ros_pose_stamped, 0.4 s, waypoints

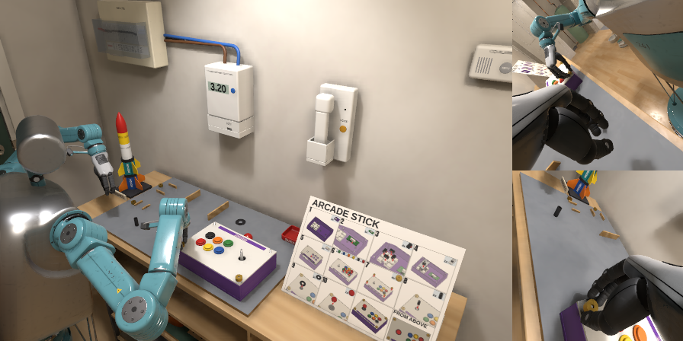R 370 -334 95, 0 1 -100, 79 62 0, 18, tips 15 29 125, 24 63 124, 6 62 125. L 387 76 143, 0 0 -100, 18 98 0, 15, tips 15 -32 124, 24 -62 125, 6 -61 125. Base. Camera -238 -1089 842, 71 53 -46, 59 -80 -1
right_pose: {position: {x: 0.3699, y: -0.3336, z: 0.0950}, orientation: {x: -0.436, y: -0.900, z: -0.003, w: 0.001}}
right_gripper: {position: 0.0183}
right_thumb: {thumb_x: 0.0153, thumb_y: 0.0293, thumb_z: 0.1247}
right_index: {index_x: 0.0236, index_y: 0.0629, index_z: 0.1245}
right_middle: {middle_x: 0.0058, middle_y: 0.0622, middle_z: 0.1245}
left_pose: {position: {x: 0.3870, y: 0.0757, z: 0.1432}, orientation: {x: 0.089, y: 0.996, z: 0.001, w: 0.000}}
left_gripper: {position: 0.0145}
left_thumb: {thumb_x: 0.0151, thumb_y: -0.0319, thumb_z: 0.1239}
left_index: {index_x: 0.0238, index_y: -0.0617, index_z: 0.1254}
left_middle: {middle_x: 0.0065, middle_y: -0.0612, middle_z: 0.1252}
base: {forward: 0.0000, left: 0.0000, turn_left: 0.000}

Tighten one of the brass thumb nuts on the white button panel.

right_pose: {position: {x: 0.3696, y: -0.3342, z: 0.0948}, orientation: {x: -0.319, y: -0.948, z: 0.001, w: 0.001}}
right_gripper: {position: 0.0222}
right_thumb: {thumb_x: 0.0153, thumb_y: 0.0274, thumb_z: 0.1238}
right_index: {index_x: 0.0236, index_y: 0.0641, index_z: 0.1245}
right_middle: {middle_x: 0.0056, middle_y: 0.0645, middle_z: 0.1245}
left_pose: {position: {x: 0.3871, y: 0.0756, z: 0.1431}, orientation: {x: 0.089, y: 0.996, z: 0.001, w: 0.000}}
left_gripper: {position: 0.0146}
left_thumb: {thumb_x: 0.0152, thumb_y: -0.0319, thumb_z: 0.1239}
left_index: {index_x: 0.0238, index_y: -0.0611, index_z: 0.1261}
left_middle: {middle_x: 0.0065, middle_y: -0.0607, middle_z: 0.1255}
base: {forward: 0.0000, left: -0.0001, turn_left: 0.000}
